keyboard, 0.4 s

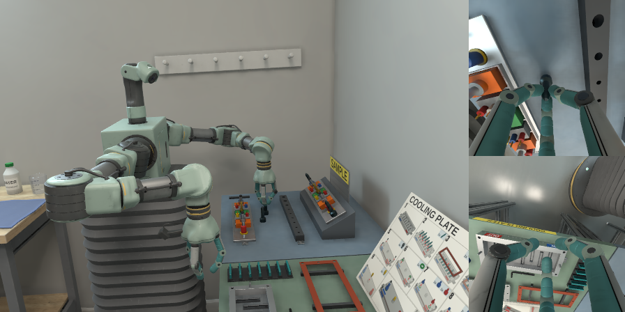R -108 517 867, 0 100 0, 29 0 96, 30, tips 0 -22 147, 20 12 147, -20 12 147. L 100 594 1510, 1 100 0, 96 -1 28, 8, tips 0 11 147, 12 -7 146, -10 -6 147. Base. Camera 1502, -1 25 97, 100 6 0

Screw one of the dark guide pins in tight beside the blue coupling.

L> a1 r4 q1 x8 index -1 0 0
